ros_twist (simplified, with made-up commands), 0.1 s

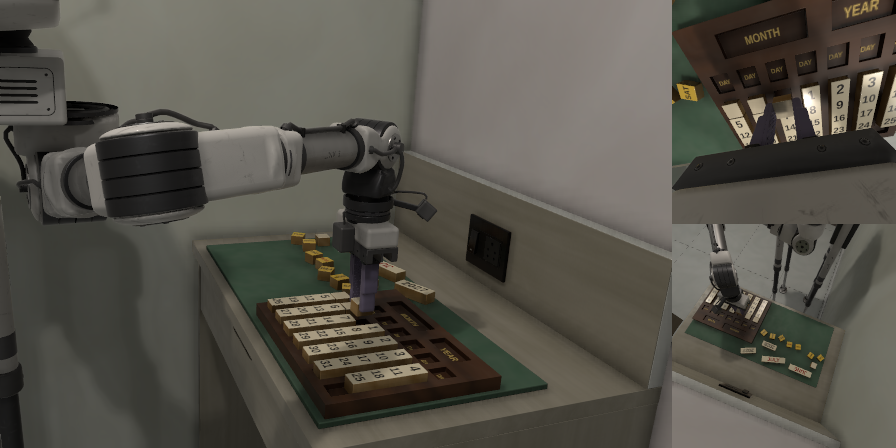R 620 -155 67, 0 0 -100, 1 -100 0, 24. Camera 240 -971 437, 36 89 -28, 93 -36 5

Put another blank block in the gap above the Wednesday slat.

twist: {linear: {x: 0.000, y: 0.000, z: -0.025}, angular: {x: 0.00, y: 0.00, z: 0.00}}
gripper: {position: 0.015}
